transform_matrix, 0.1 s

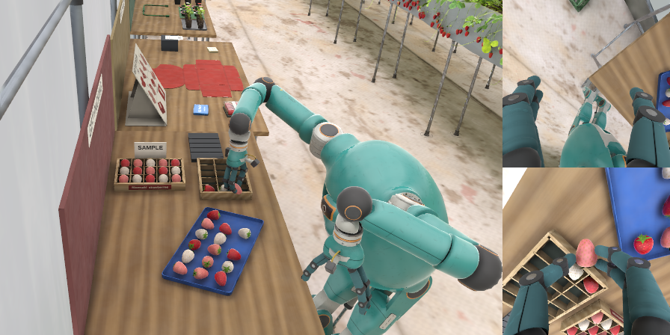R 385 -274 81, -1 0 -100, 77 64 0, 26, tips 0 -23 145, 12 20 147, -12 20 147. L 377 412 226, 0 0 -100, 59 -81 0, 126, tips 0 75 145, 12 -74 147, -12 -74 147. Camera 905 1157 1027, -32 -81 -50, -94 32 8
right matrix: -0.642 0.767 -0.007 0.385 0.767 0.642 0.005 -0.274 0.008 -0.002 -1.000 0.081; gripper: 0.026; thumb: 0.000 -0.023 0.145; index: 0.012 0.020 0.147; middle: -0.012 0.020 0.147
left matrix: 0.805 0.593 0.001 0.377 0.593 -0.805 -0.005 0.412 -0.002 0.004 -1.000 0.226; gripper: 0.126; thumb: 0.000 0.075 0.145; index: 0.012 -0.074 0.147; middle: -0.012 -0.074 0.147

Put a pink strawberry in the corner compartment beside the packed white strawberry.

right matrix: -0.843 0.539 -0.008 0.366 0.539 0.843 0.002 -0.310 0.008 -0.002 -1.000 0.081; gripper: 0.023; thumb: 0.000 -0.021 0.145; index: 0.012 0.018 0.146; middle: -0.012 0.019 0.146
left matrix: 0.806 0.591 -0.001 0.376 0.591 -0.806 -0.002 0.412 -0.002 0.001 -1.000 0.226
